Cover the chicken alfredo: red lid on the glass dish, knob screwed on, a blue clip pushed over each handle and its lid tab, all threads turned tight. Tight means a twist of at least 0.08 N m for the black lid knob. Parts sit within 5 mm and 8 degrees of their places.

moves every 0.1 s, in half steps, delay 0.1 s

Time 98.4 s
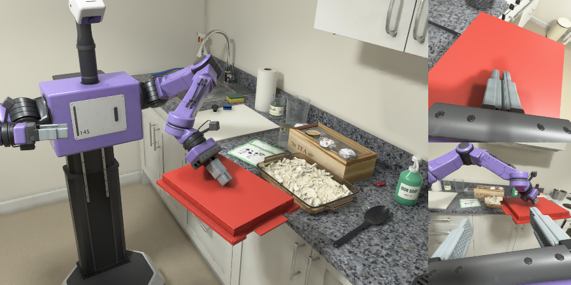C526 R397622512594507534534471410094e276642534 L512652492564560452440500420005e496600598

B507500507
B520500523
L506500498 B536501541
R511506489 L511508491500498502500 B548502555
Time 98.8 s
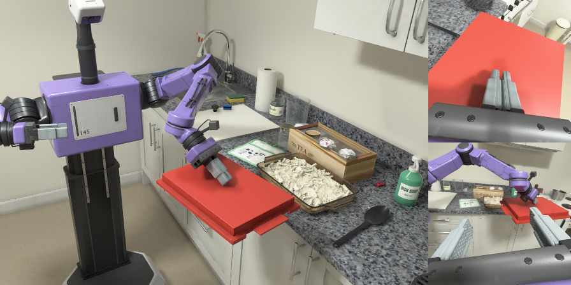C526 R399621511593507535535471411094e279641530 L514651493565559453441500419005e498600598

L513510493 B557503565
B561504568
B559504567
R499496508 B553503559
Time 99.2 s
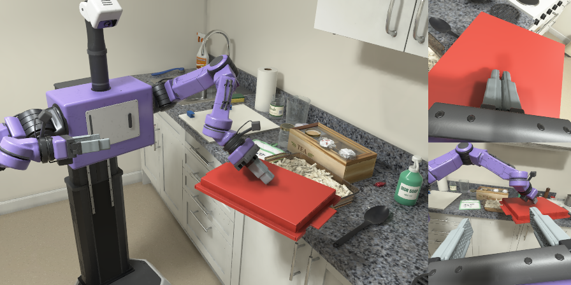C526 R432622495586507551551472419094e309641495 L549652499572560466457500410005e513600600

B542502547
L492492503 B529501532
B513501515
R486496505 L488490501
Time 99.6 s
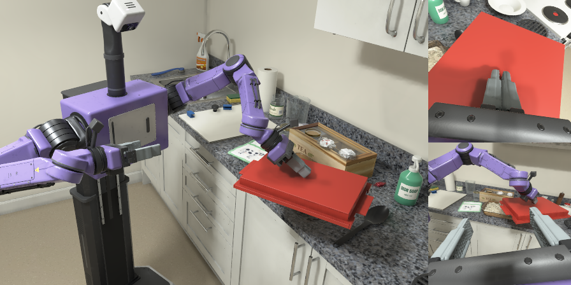C526 R461622488577507563562472427094e337641470 L575653509576561476471500404005e524600604

hold
hold
hold
hold
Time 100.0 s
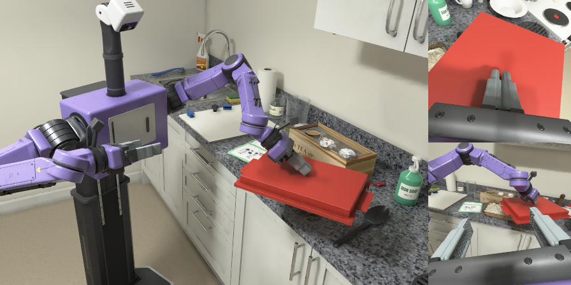C526 R459622489577507563562471427094e338641470 L574651510577560476471500404005e524600604

hold
hold
hold
hold
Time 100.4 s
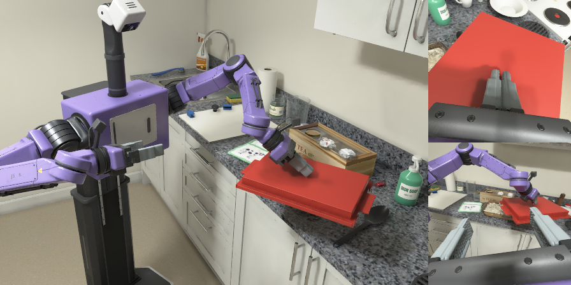C526 R460622489577507563562471427094e338641470 L575652509576560477471500404005e524600604

hold
hold
hold
L499486508 B500500500
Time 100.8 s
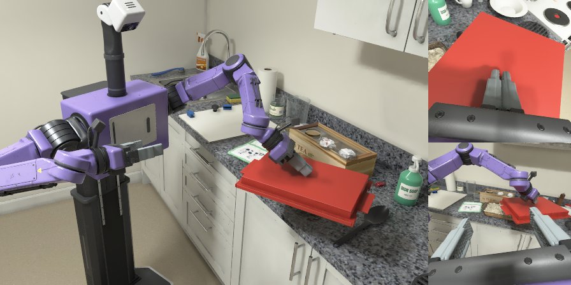C526 R460622489577507563562471427094e338641470 L575652509576560477471500404005e524600604

L501474516500502500500
L509462535500506500500
L515460557500510500500
L525462584500514500500
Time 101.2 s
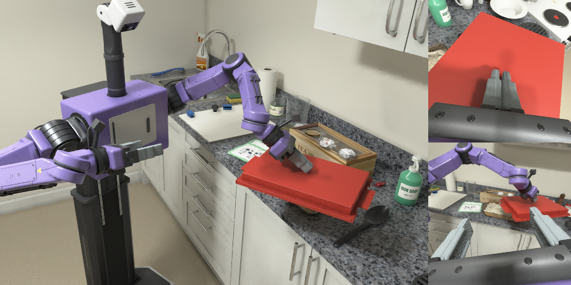C526 R460622489577507563562471427094e338641470 L575649511576560476470500405005e525599607

L530470604500520500500
L533482616500524500500
L534494620500524500500
L534508620500524500500
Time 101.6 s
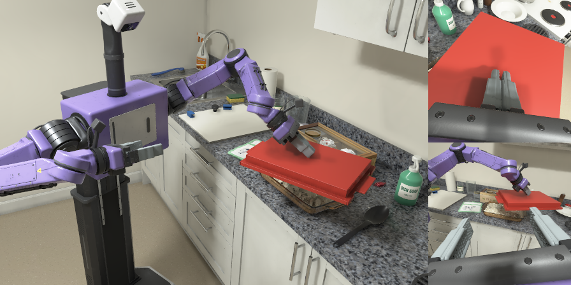C526 R460622489577507563562471427094e338641470 L580644527573560468460500408005e526601627

L534518620500524500500
L531530618500526500500
L531540614500526500500
L529556608500526500500
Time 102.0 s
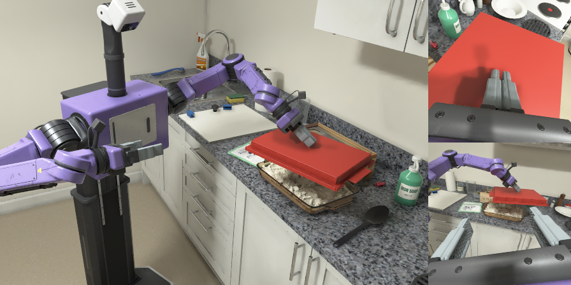C526 R460622489577507563562471427094e338641470 L586646547567560457447500415005e525612651

L528570600500524500500
L523584586500522498500
L520594573500520498500
L512592553500516500500
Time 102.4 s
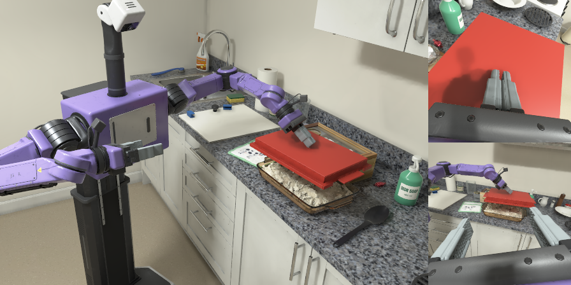C526 R460622489577507563562471427094e338641470 L590657564560560448435500424005e518630667

L509584537500512500500
L504566522
L501548512
L498526506
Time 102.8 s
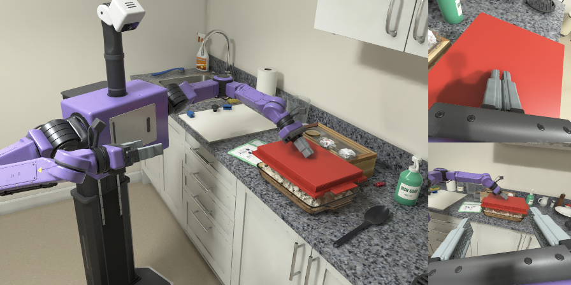C526 R460622489577507563562471427094e338641470 L593673572556560443429500430005e514640673

hold
hold
L498498500500502500500
hold
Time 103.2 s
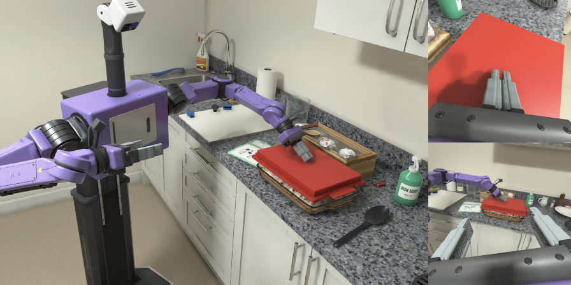C526 R460622489577507563562471427094e338641470 L593676573556560443429500430005e513640673

hold
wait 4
L498496498
hold
hold
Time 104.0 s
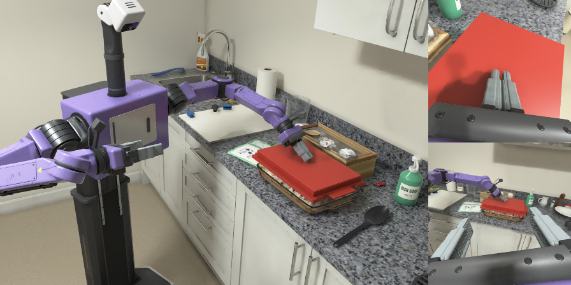C526 R460622489577507563562471427094e338641470 L592676572555560442428500431005e513640673

hold
L494506502500500494500
L492518505499500488500
L490530505
L494534504500502494500
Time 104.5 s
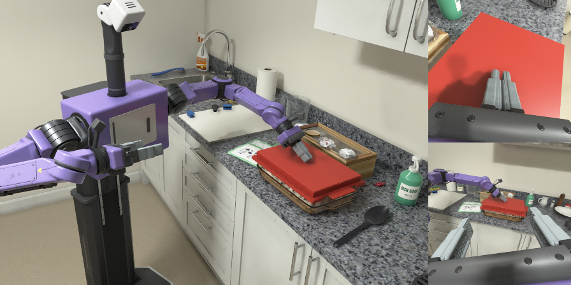C526 R460622489577507563562471427094e338641470 L592677573557559442428502431005e513641673

L500524500
L506514500
L508504497
L508502497
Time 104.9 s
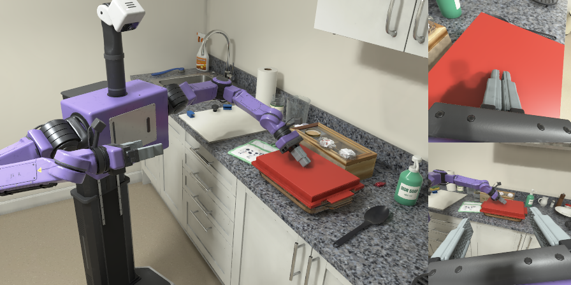C526 R460622489577507563562471427094e338641470 L592681573558557442427504431005e512642674

L506504500500498502500
L502508500500498504500
L500510502498500506500
L500510502498500506500
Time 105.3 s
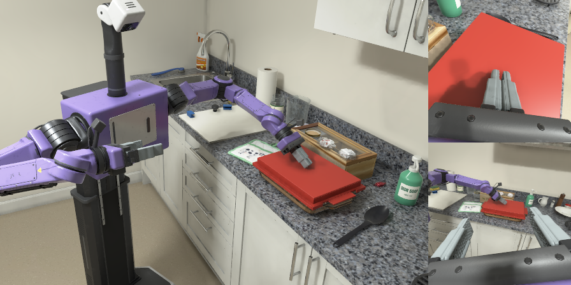C526 R460622489577507563562471427094e338641470 L593683573558558442428503431005e513641673

L500508502
hold
hold
hold
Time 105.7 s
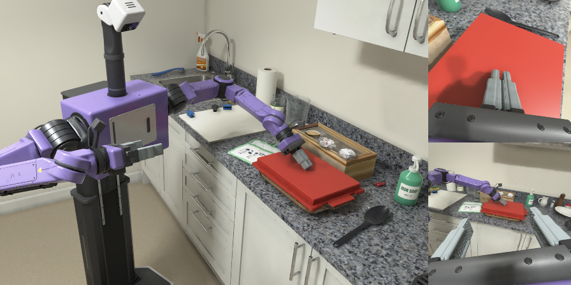C526 R460622489577507563562471427094e338641470 L593684573556559442428500431005e514640672

L498500500500500500515
hold
hold
L500500500
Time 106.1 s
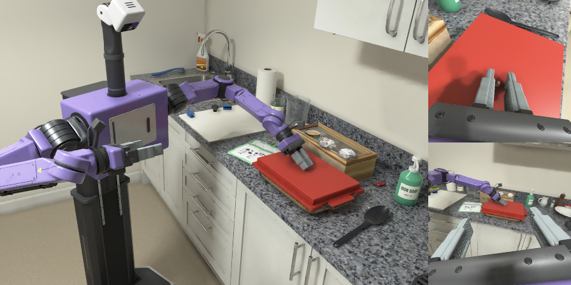C526 R460622489577507563562471427094e338641470 L593684573556559442428500431020e514640672

L500492500
L500478500
L500458500
L500440500
L500424500
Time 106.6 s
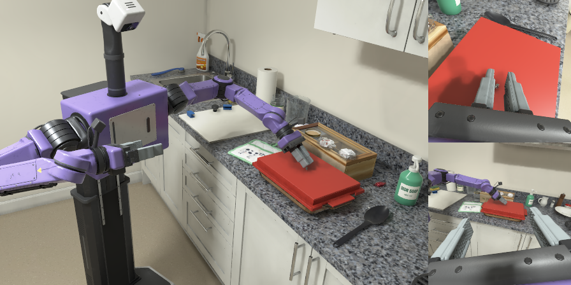C526 R460622489577507563562471427094e338641470 L593680573556559442428500431020e514640673

L500412500
L500414500
L500428500
L500452500
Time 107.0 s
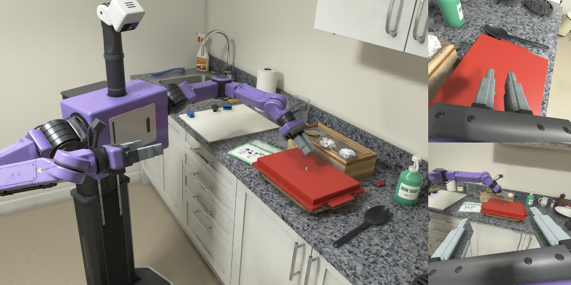C526 R460622489577507563562471427094e338641470 L593666573556559442428500431020e513640673

L500474500
hold
hold
hold
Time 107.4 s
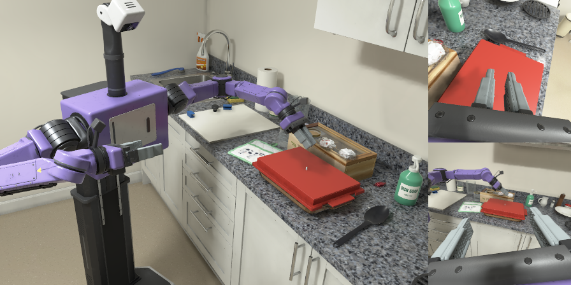C526 R460622489577507563562471427094e338641470 L593662573556559442428501431020e514639672

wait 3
L500502500
hold
hold
B504500504
B514500515
B529501532
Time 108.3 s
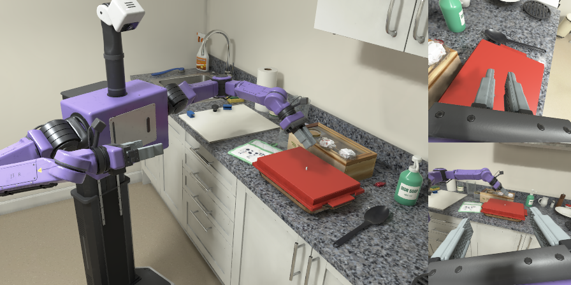C526 R462622489576507564563471428094e342642467 L594661575557559443429501430020e514639673

L508506497500500502500 B543502548
R516504495 B554503558
L510508501 B559503563
L504502504 B561503565
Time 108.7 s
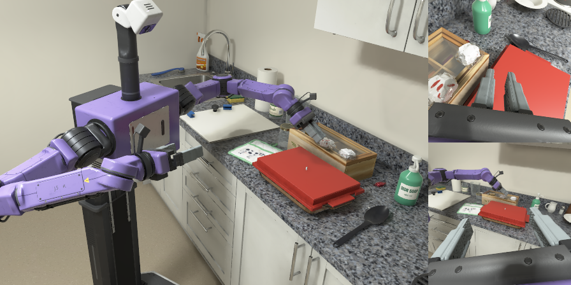C526 R490622486567507574572471437094e366642452 L608662589564559451439500421020e515639675

R498498504 B557503562
B549503555
B537502541
L496496500 B522501523
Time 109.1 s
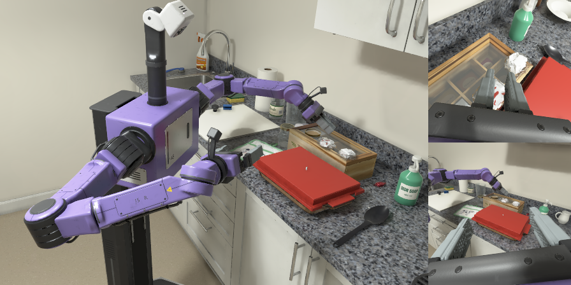C526 R525622488553507584582472451094e410641432 L624662611571560463454500411020e516640679

B508500509
R486496499 L490492497 B500500514
B499500531
L498500502 B499500550
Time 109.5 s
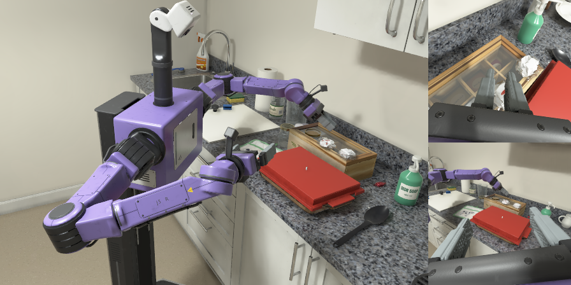C526 R530622490549507587584471454094e422641429 L624661616573559466458500409020e516639680

R508502505 L504506506 B500500562
L505506508 B500500568
B501500569
B500500565
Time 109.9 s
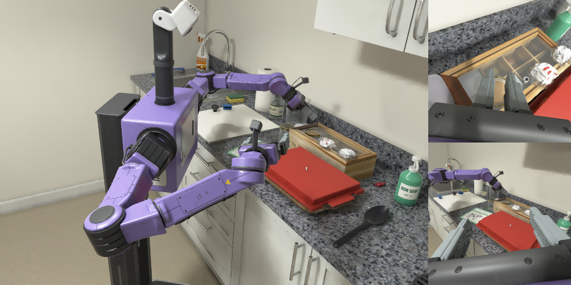C526 R542622506533507594591471470094e444641426 L612662647578559479474500403020e495639689

B500500556
B500500542
L502500498 B500500524
L504500496
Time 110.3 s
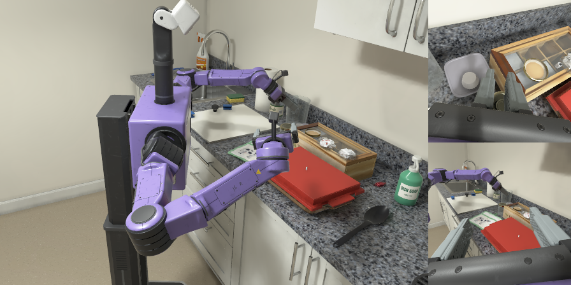C526 R549622521518507598595471484094e469641427 L597662671580559491490500401020e471640696

R500500494 L502498494
R498500494
hold
hold
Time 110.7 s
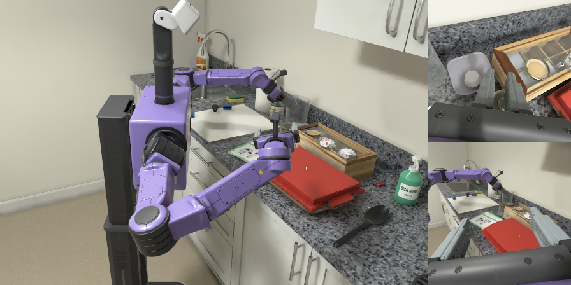C526 R549622520519507598594471484094e468641427 L597662670580559492489500401020e472639696

hold
hold
hold
L489486511500500502500
